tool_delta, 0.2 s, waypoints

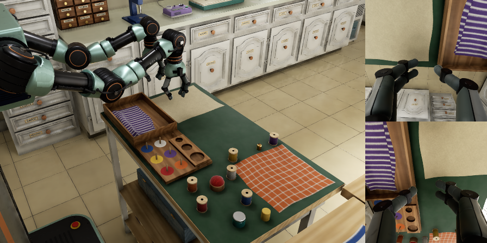R -42 694 1233, 0 100 1, 85 -1 53, 35, tips 0 -27 146, 12 26 147, -12 26 147. L -146 695 1397, 1 100 0, -84 1 -54, 30, tips 0 24 145, 12 -23 146, -12 -23 147. Base. Camera 827, -1 56 83, 100 2 0

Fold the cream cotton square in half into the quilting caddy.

R500500501500500500501t500499499i500500500m500501500 L500500501500500500501t500500500i500500500m500500500 B546505500
